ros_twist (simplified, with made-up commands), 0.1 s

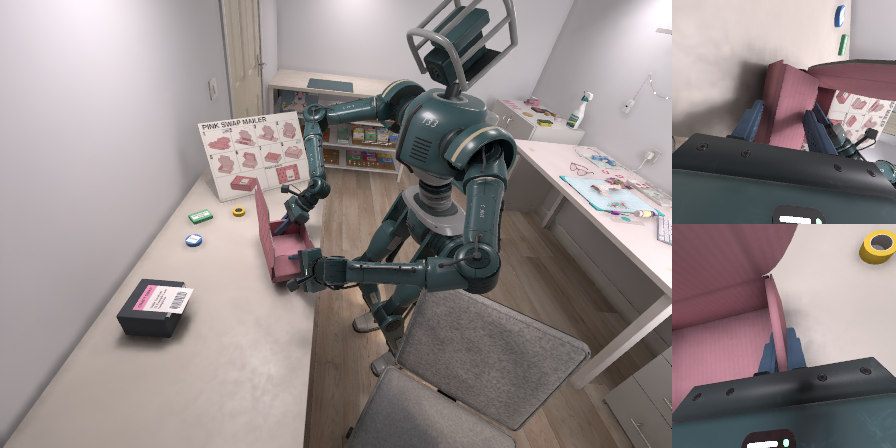R 530 -66 847, 68 2 -74, 2 -100 0, 9. L 525 167 885, 31 -72 -62, 2 -64 77, 55. Base. Camera 682 791 1551, -31 -73 -61, -94 32 10

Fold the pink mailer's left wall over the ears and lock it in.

right_twist: {linear: {x: 0.000, y: 0.000, z: 0.000}, angular: {x: 0.00, y: 0.00, z: 0.00}}
right_gripper: {position: 0.007}
left_twist: {linear: {x: 0.011, y: -0.087, z: 0.015}, angular: {x: 0.45, y: -0.17, z: 0.09}}
left_gripper: {position: 0.055}
cmd_vel: {linear: {x: 0.000, y: 0.000}, angular: {z: 0.00}}
